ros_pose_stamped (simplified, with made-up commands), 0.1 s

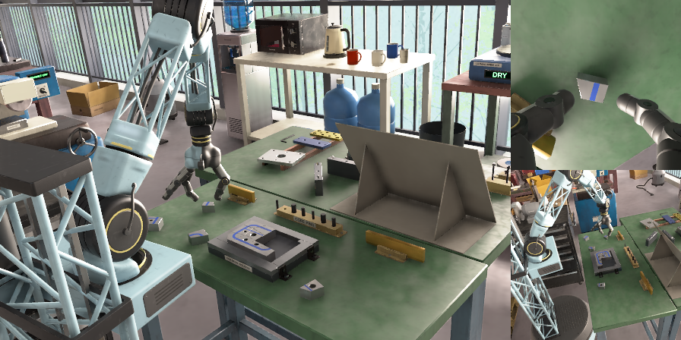R 613 226 59, -3 4 -100, -56 83 5, 50, tips 0 -38 176, 30 125 157, 0 35 178, -30 125 157. Camera -524 -843 767, 74 56 -38, 57 -82 -9
pose: {position: {x: 0.6135, y: 0.2256, z: 0.0592}, orientation: {x: 0.293, y: -0.956, z: -0.023, w: 0.007}}
gripper: {position: 0.0498}
thumb: {thumb_x: 0.0000, thumb_y: -0.0376, thumb_z: 0.1758}
index: {index_x: 0.0303, index_y: 0.1246, index_z: 0.1569}
middle: {middle_x: 0.0000, middle_y: 0.0354, middle_z: 0.1780}
ring: {ring_x: -0.0303, ring_y: 0.1246, ring_z: 0.1571}

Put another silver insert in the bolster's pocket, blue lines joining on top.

pose: {position: {x: 0.6143, y: 0.2249, z: 0.0570}, orientation: {x: 0.291, y: -0.956, z: -0.023, w: 0.007}}
gripper: {position: 0.0495}
thumb: {thumb_x: 0.0000, thumb_y: -0.0372, thumb_z: 0.1757}
index: {index_x: 0.0303, index_y: 0.1247, index_z: 0.1568}
middle: {middle_x: 0.0000, middle_y: 0.0355, middle_z: 0.1779}
ring: {ring_x: -0.0303, ring_y: 0.1243, ring_z: 0.1571}
